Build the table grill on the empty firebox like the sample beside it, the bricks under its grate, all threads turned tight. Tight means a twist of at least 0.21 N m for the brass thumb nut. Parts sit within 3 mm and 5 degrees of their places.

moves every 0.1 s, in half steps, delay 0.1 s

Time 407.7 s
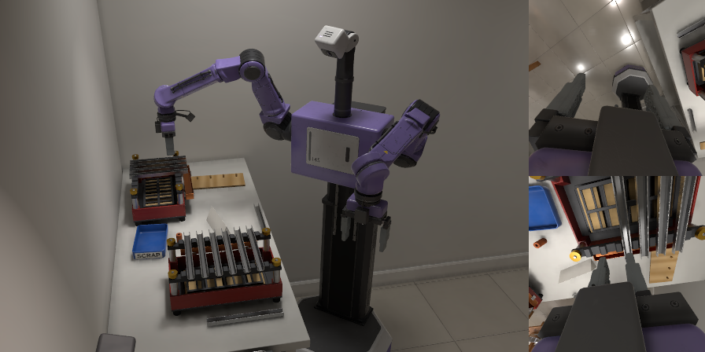C526 R408708715500600500480499598029e487623711 L565699552500600500413500549094e611638621

R500500500 B499500500
B491500500
B476500500
R503498505498500500500 B460500501
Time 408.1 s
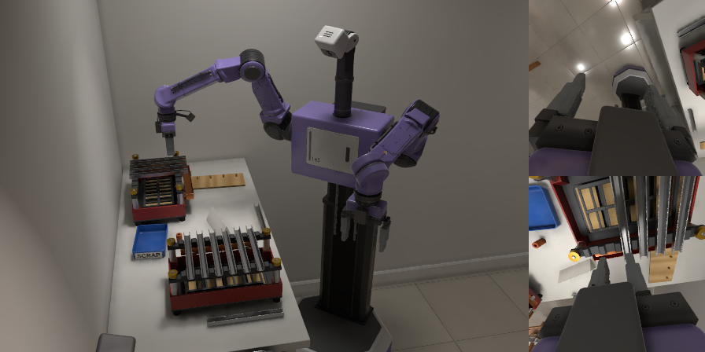C526 R409708716500600501480499598029e487623712 L565700553500600500413500549094e612638622

B449500502
B446500502
B449500501
B460500501
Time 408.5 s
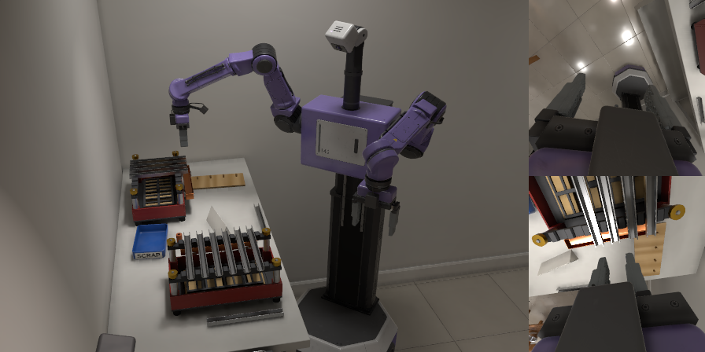C526 R420708736499600499480500598029e497623729 L576699573500600499413500550094e621638639

R493504489 B476500501
hold
hold
hold
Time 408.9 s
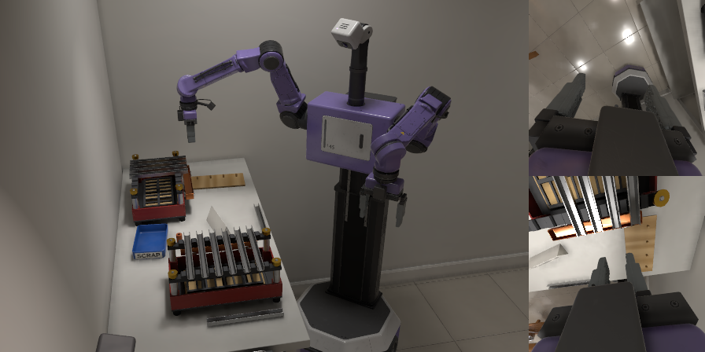C526 R424708742499600499480500598029e502623739 L581699580500600500413500549094e627638649

hold
hold
hold
hold
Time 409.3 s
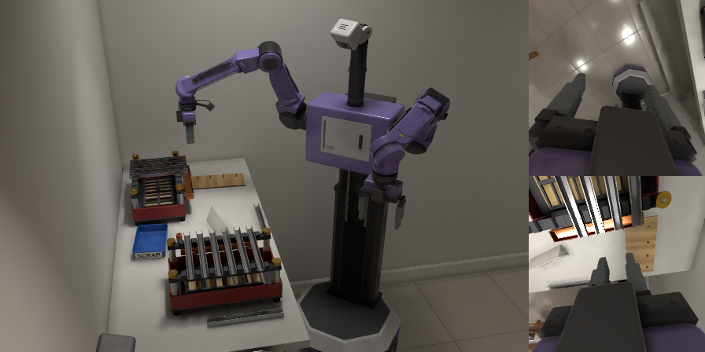C526 R424708742500600500480500598029e502623738 L580699579500600500413500549094e627638648

hold
hold
hold
hold
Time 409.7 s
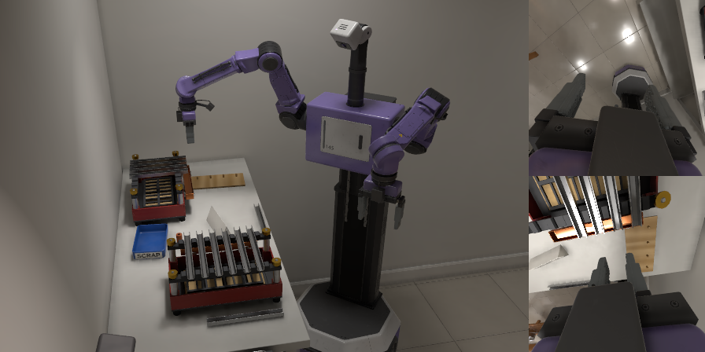C526 R423708742500600500480500598029e502623739 L580700579500600500413500549094e627638648

R519512485500512500500
R541526464500526500500
R568544437500542500500
R586552419500552500503
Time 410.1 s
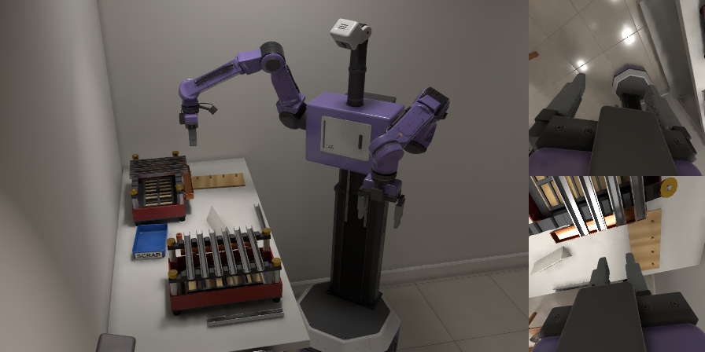C526 R428711739499600500490500599029e504623736 L580699579500600500413500549094e627638648

R599560412500560500500
R600562409500562500500e577524433
R601566411498564498500e571518453
R600566409498564498500e555506481
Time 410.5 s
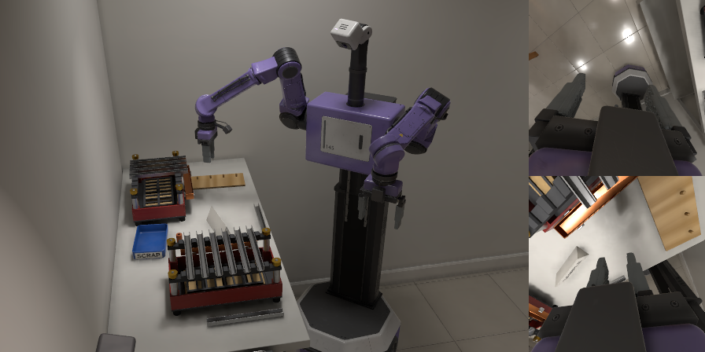C526 R445722723499600501527500596032e517626725 L580699579500600500413500549094e627638648

R600566409498564498500e539494508
R600562409500564498503e524490515
R600562409498564498500e513494511
R600562407498562498500e505498503
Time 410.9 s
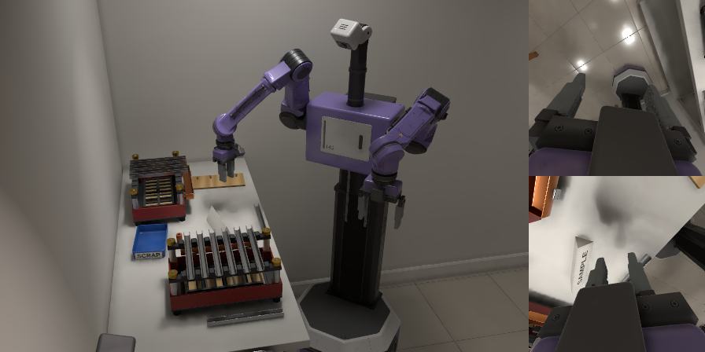C526 R463734706499600501563500578035e526627723 L580699579500600500413500549094e627638648

R601564405498562500500e499504494
R596560410498560498500e491508488
R566540438498542498500e473500500
R532516470e453490519
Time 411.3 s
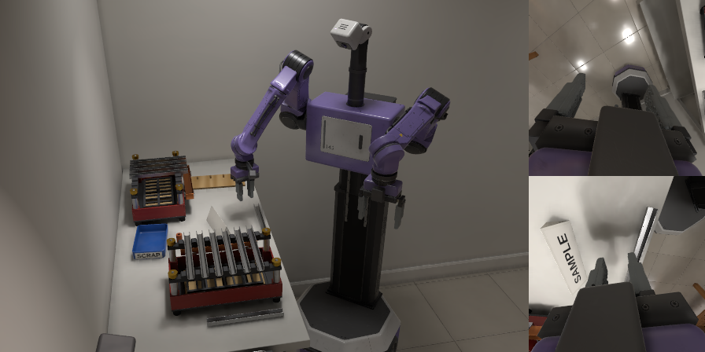C526 R481746690499600501587500549035e527627721 L580699579500600500413500549094e627638648

R506502490e438482535
Re437484537
Re438488535
R506502492500502500500e449494526
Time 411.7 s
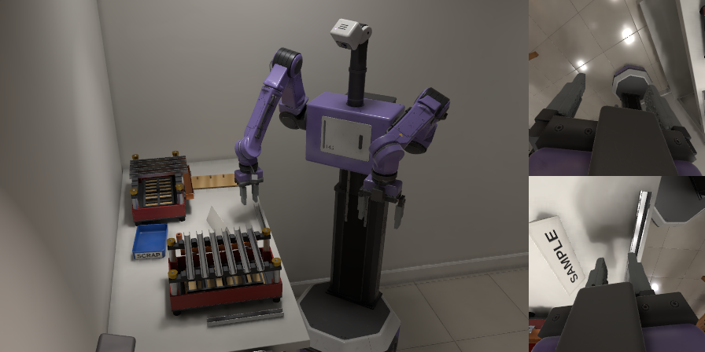C526 R483747688500600500590500544035e518625726 L580699579500600500413500549094e627638648

R534520468500520500500e485510487
R563540443500540500500e525528447
R572546436500544500500e544534434
R560536447500536500500e539528448
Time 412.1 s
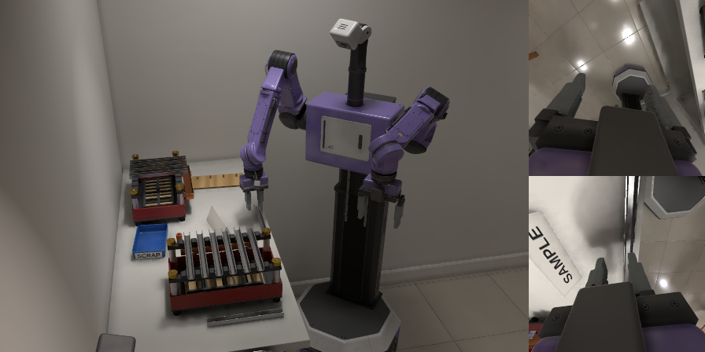C526 R489751682500600500595500530035e514627724 L580699579500600500413500549094e627638648

R534520470498520500500e522516472
Re508506490
hold
hold
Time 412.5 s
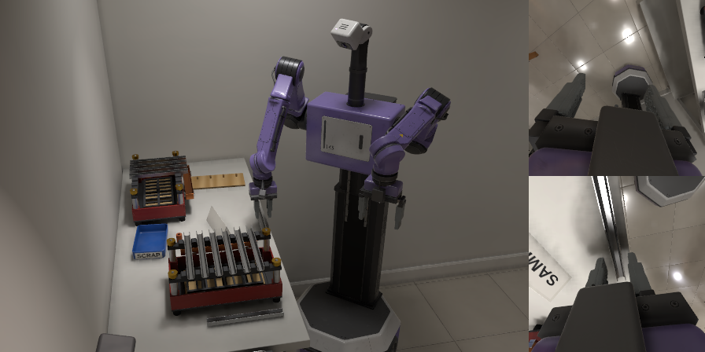C526 R495755676499600500598501518035e519631717 L580699579500600500413500549094e627638648

hold
hold
hold
R500498500
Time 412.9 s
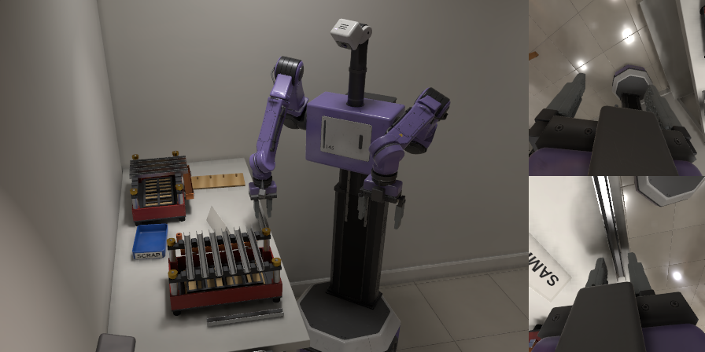C526 R495755676499600499598501519035e519630718 L580699579500600500413500549094e627638648

hold
R500498500
hold
hold
R500516500502502500500
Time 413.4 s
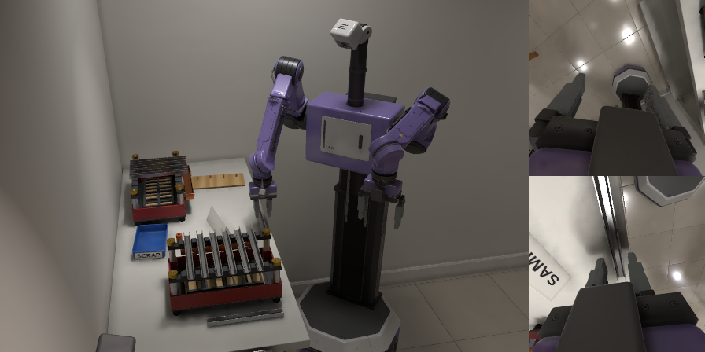C526 R495755676500600499598501519035e519630718 L580699579500600500413500549094e627638648

R498534498
R498548498
R498548498
R500540500
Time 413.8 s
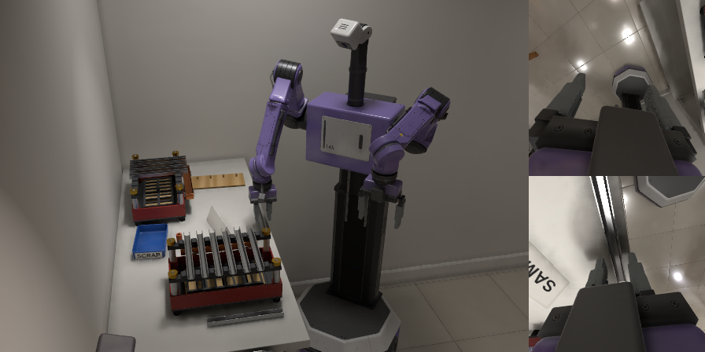C526 R495759676500600500598500518035e518633714 L580699579500600500413500549094e627638648

R500530500
R500518500
hold
hold
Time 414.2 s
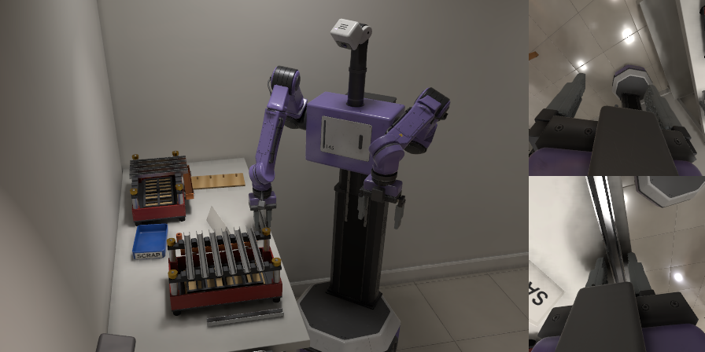C526 R495766676500600500598500518035e516637711 L580699579500600500413500549094e627638648

hold
R500500502500500500466
hold
hold
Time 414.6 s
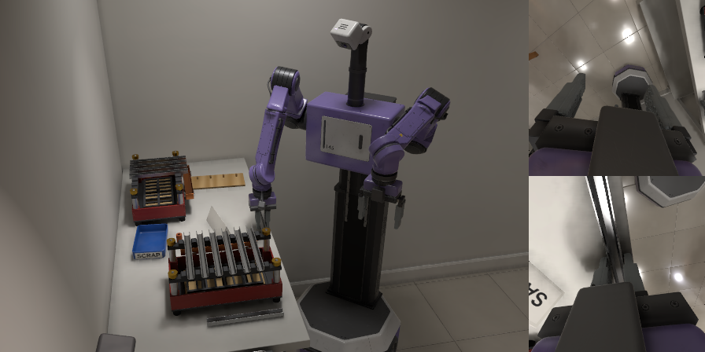C526 R495766676500600500598500518019e516637711 L580699579500600500413500549094e627638648

R500500500
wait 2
R500472500
R500440500
R500400500
R500374500
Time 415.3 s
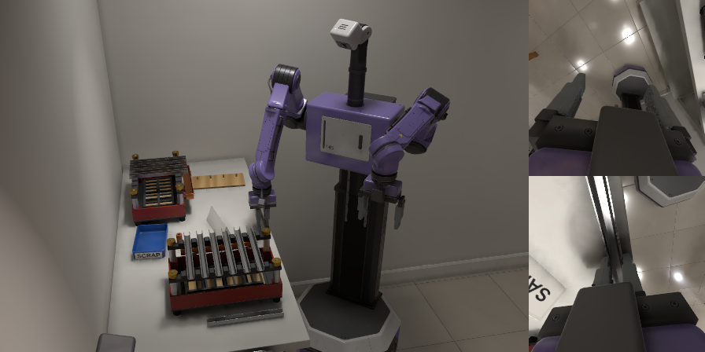C526 R495762676500600500598500518020e517635713 L580700579500600500413500549094e627638648

R493360504500496500500e530438587
R481360508500490500500
R451378519502474500500
R418400529502460500500
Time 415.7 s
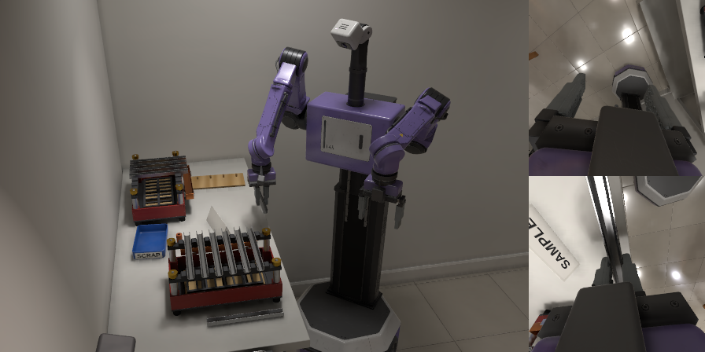C526 R494738677499600500598501520020e523623728 L580699579500600500413500549094e627638648

R390436540502444500500
R373468547502436500500
R366490551500432500500e398508546
R362498552500432500500e394518547
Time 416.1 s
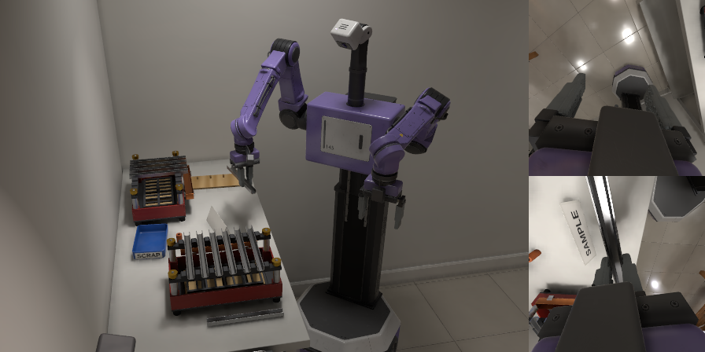C526 R477724683500600500587500549020e514620740 L580699579500600500413500549094e627638648

R363500554500432500500e396524548
R363500554500430502500e402532547
R365500554500430502500e406538548
R364500552500430502500e411546549
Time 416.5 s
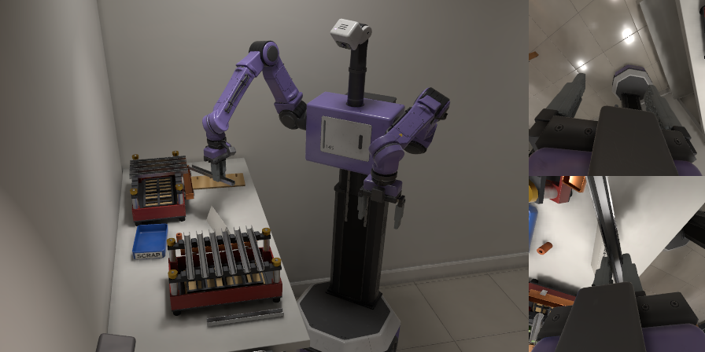C526 R452724692501600500559500581020e495623749 L580699579500600500413500549094e627638648

R363500554500430502500e414554546
R363500554500432502500e420560543
R366500551500432502500e426564537
R374500549500436502500e434566527
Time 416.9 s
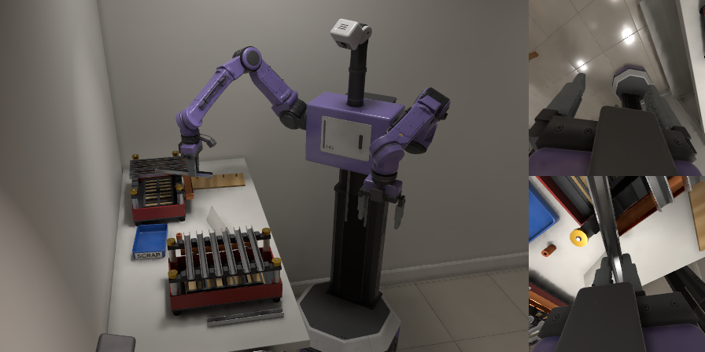C526 R428724701501600500518500598020e479633758 L580699579500600500413500549094e627638648

R397500542501448504500e449556518
R423500532501462504500
R459500518500480502500
R483498508
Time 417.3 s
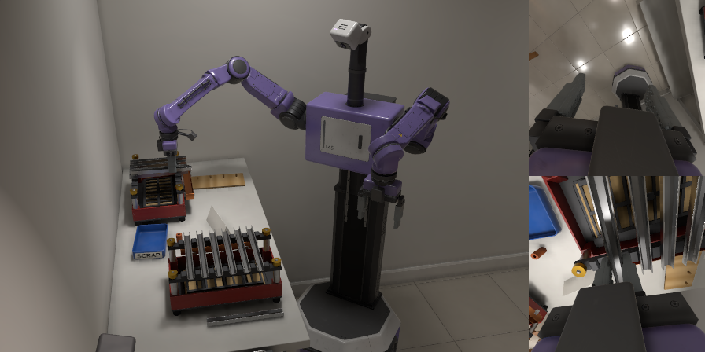C526 R409724709500600500484500599020e469643762 L579699579500600500413500549094e627638648

R496498501500498502500
R500498500
hold
hold
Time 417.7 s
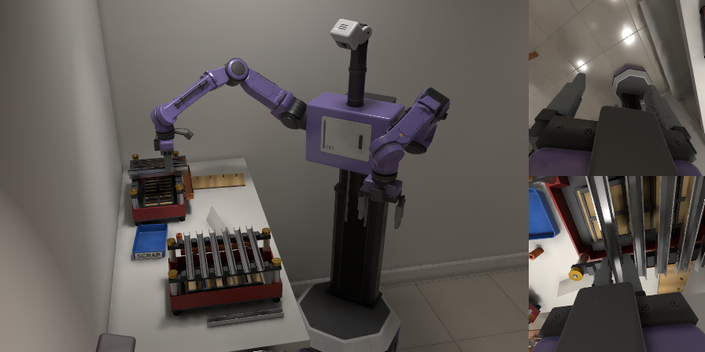C526 R406724710500600500480500598020e468644762 L580699579500600500413500549094e627638648

hold
R500516500
R500532500
R500538500
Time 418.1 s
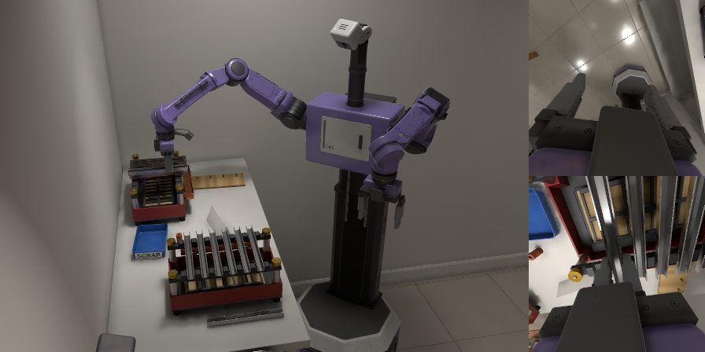C526 R406725710500600500480500598020e468645762 L580699579500600500413500549094e627638648

R500528500
R500524500
R500522502
R502516502
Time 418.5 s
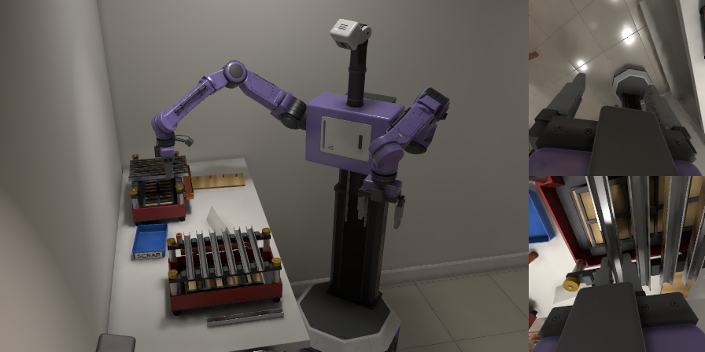C526 R406731710500600500480500598020e467646761 L580699579500600500413500549094e627638648

hold
R500502500
hold
R500500500
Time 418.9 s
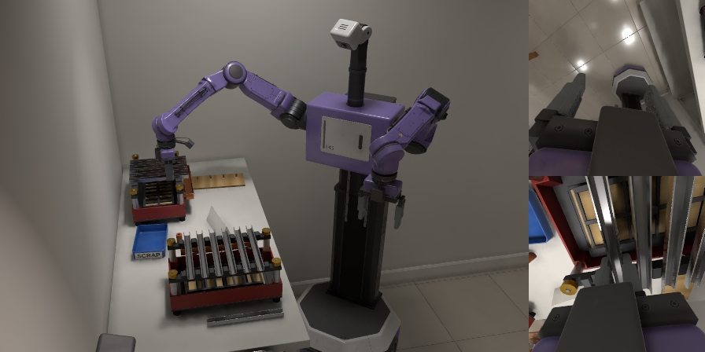C526 R406733710500600500480500598020e466647761 L580699579500600500413500549094e627638648

R500500500500500500510
R500500500500500500509
hold
hold
hold
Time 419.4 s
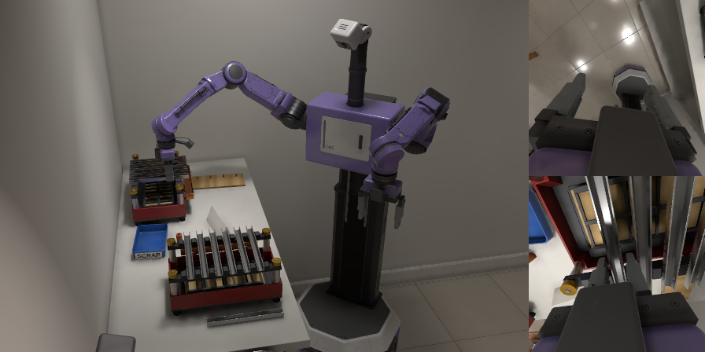C526 R406733710500600500480500598030e466647761 L580699579500600500413500549094e627638648

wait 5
R500480500
R502456500
R510422498
R522404497e527466518
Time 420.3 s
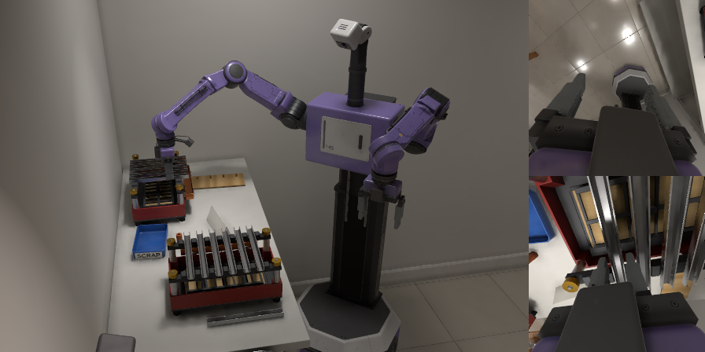C526 R406730710500600500480500598029e467646761 L580699579500600500413500549094e627638648

R539400493e534458523
R555414491
R557438491
R548462493
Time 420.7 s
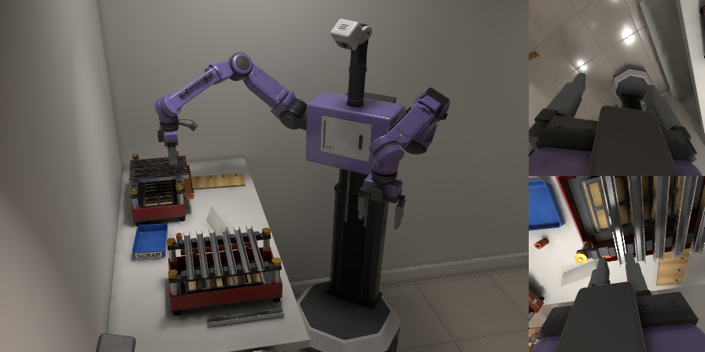C526 R412713709499600500480500598029e473639764 L580699579500600500413500549094e627638648

R528482496
hold
R502500500500500498500
hold
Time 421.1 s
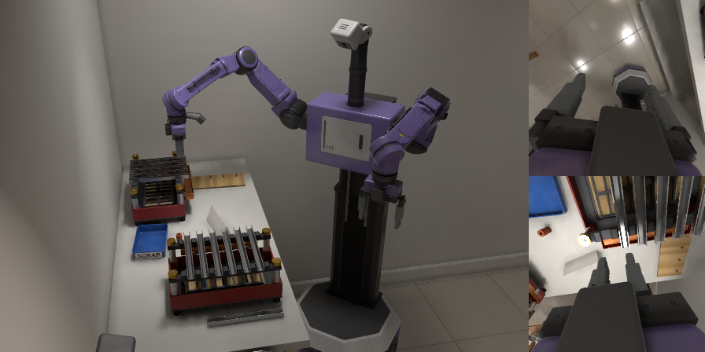C526 R419708708499600500480500598029e477635766 L580699579500600500413500549094e627638648

hold
B501500501
B506500508
B515500522
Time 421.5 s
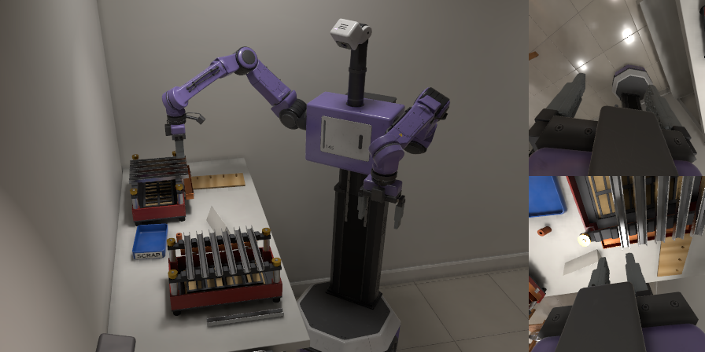C526 R419708708500600500480500598029e477635766 L580699579500600500413500549094e627638648

R499502494 L501502496 B526501539
R499502488 B536502554
R501502485 L504508489 B543503564
R504500489 L504506491 B548503570
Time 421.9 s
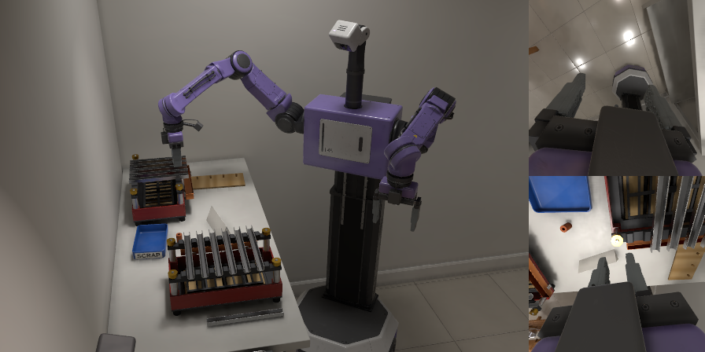C526 R419708684500600499471501596029e471635746 L592699572500600499409500540094e632638644

B550503572
B549503571
B545503567
B539502558
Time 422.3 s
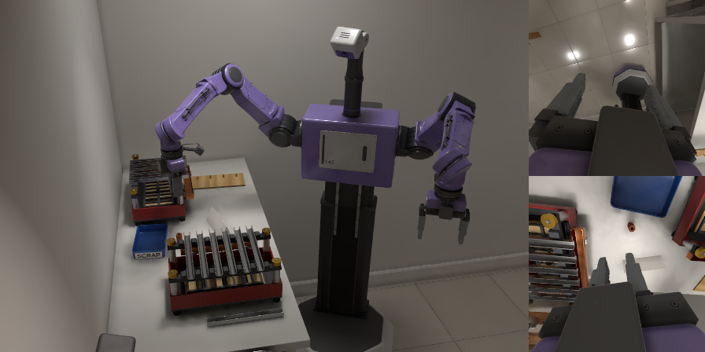C526 R428708630500600500452500588029e465635703 L620699556500600500402500521094e644638637

B531502545
B521501530
R496496509 B510501514
R494496512 L494494508
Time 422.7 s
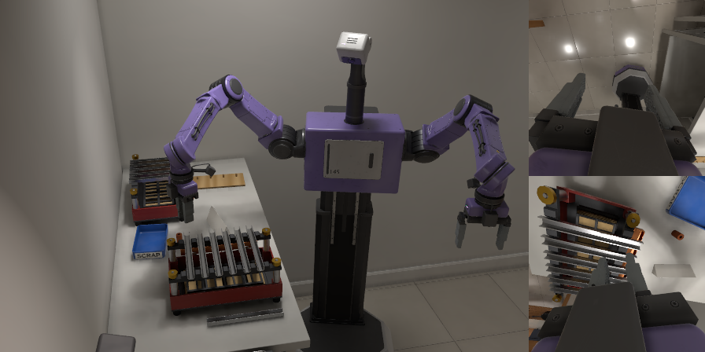C526 R440708596500600500440500580029e467635674 L641700550500600500400500507094e653638634

R494498512
R497500507
hold
hold
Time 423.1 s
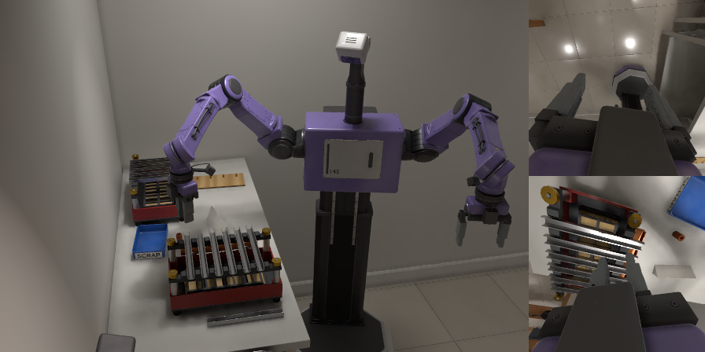C526 R439708597500600500440500580029e467635674 L640699551500600500400500507094e653638633

hold
hold
hold
hold
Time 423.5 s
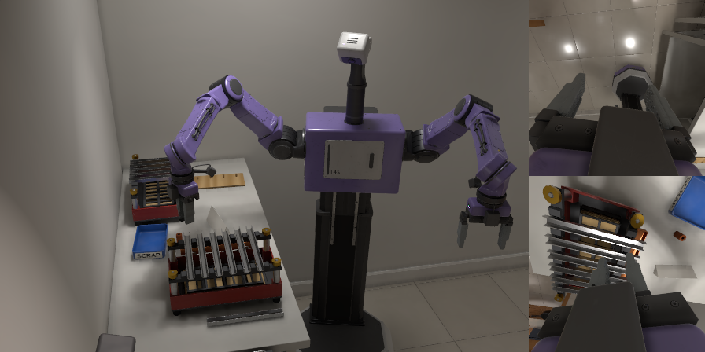C526 R440708596500600500440500580029e467635674 L641700550500600500400500507094e653638633

hold
hold
R521500483500504500504 B500500500
R543500465500510500512
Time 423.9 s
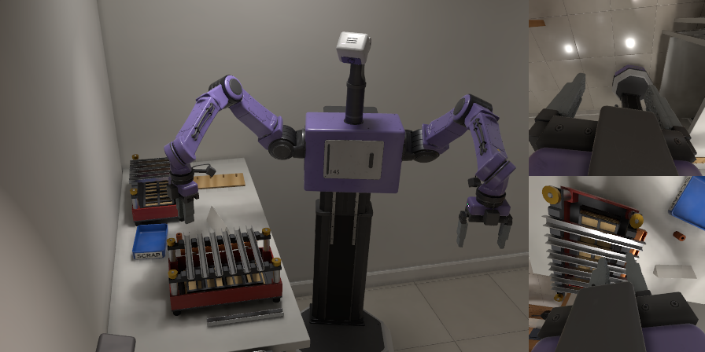C526 R440708596500600500440500580029e467635674 L641699550500600500400500507094e653638633

R573502442500516500500
R594502425500522500509
R606502414500524500500
R609502411500524500508e559504425
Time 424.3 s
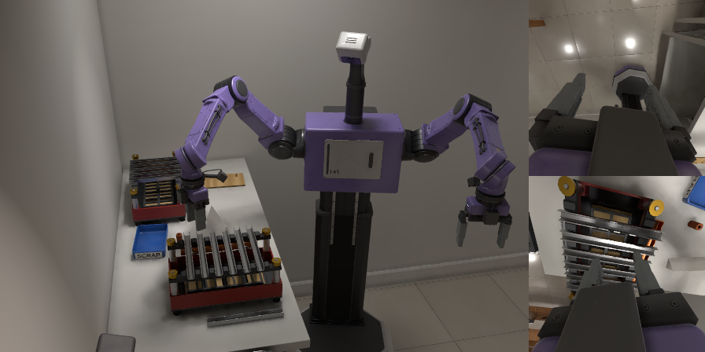C526 R451708588500600500447500585050e473633666 L641699550500600500400500507094e653638633

R607502412500524500500e559512425
R607504412498526498509
R607504412498526498500
R607508414498524500510
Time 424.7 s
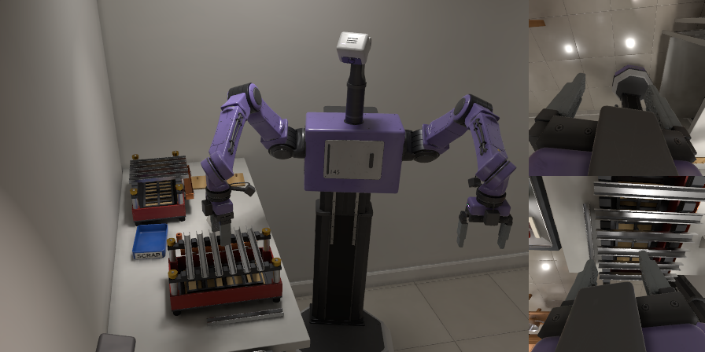C526 R470709571500600501461499592067e484635651 L641699550500600500400500507094e653638633

R604524417500522500500
R595548423500522500500
R574582438498518498500
R549610456498512498500
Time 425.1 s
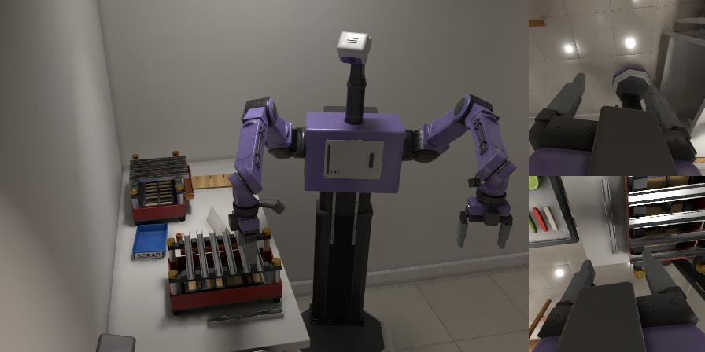C526 R489713556500600501475499597077e497642638 L641699550500600500400500507094e653638633

R524626478
R508626492498502500500
R500606498
R498578500
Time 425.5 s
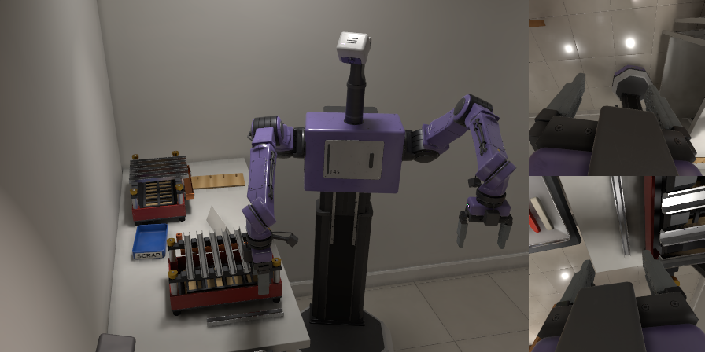C526 R496734550500600501480500598077e501652630 L641699550500600500400500507094e653638633

R498542500
hold
R498502500
hold
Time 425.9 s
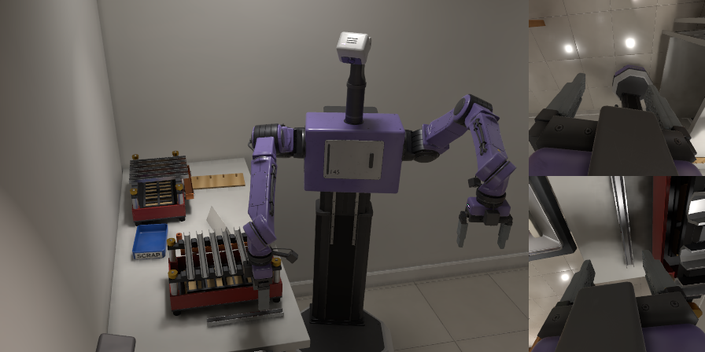C526 R496745550500600500480500598077e501656627 L641699550500600500400500507094e653638633

hold
R498530500
R498560502e491530488
R498592502
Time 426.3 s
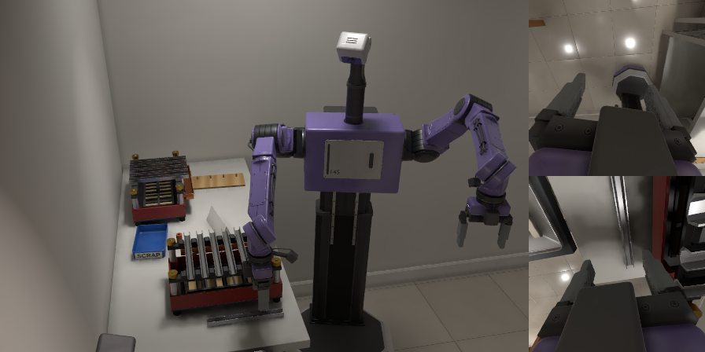C526 R496746550500600500480500598077e501657627 L641699550500600500400500507094e653638633

R498596500
R500584500
R500558500500500500500
R500530502
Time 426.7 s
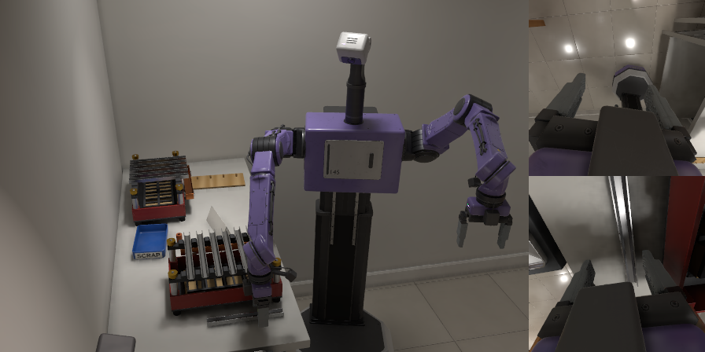C526 R496762550500600500480500598077e500666624 L641699550500600500400500507094e653638633

hold
R500500500
hold
R500498500500500500460
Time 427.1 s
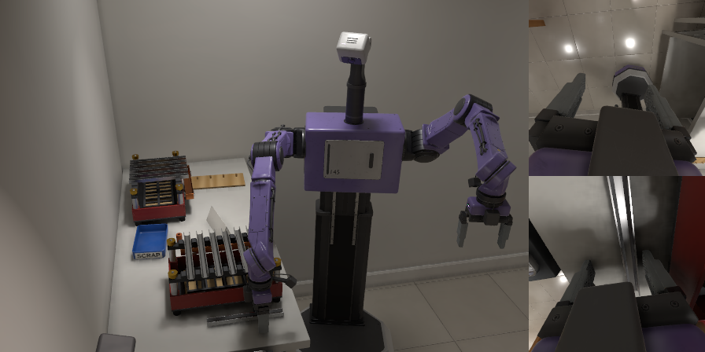C526 R496766551500600500480500598077e500669623 L641699550500600500400500507094e653638633

R500500500500500500460
R500500500500500500460
R500500500500500500462
hold
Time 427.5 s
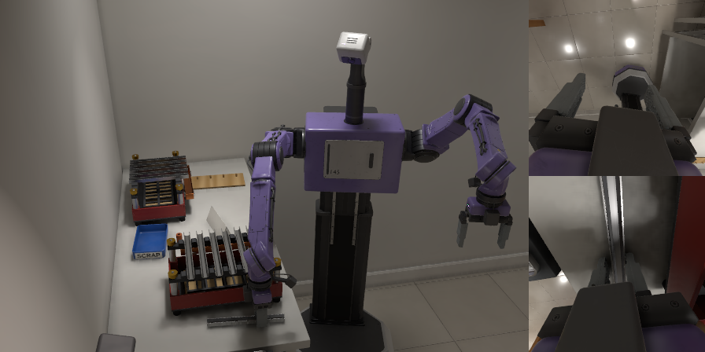C526 R496766550500600500480500598029e500669623 L641699550500600500400500507094e653638633

hold
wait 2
R500472500
R500440500
R500396498
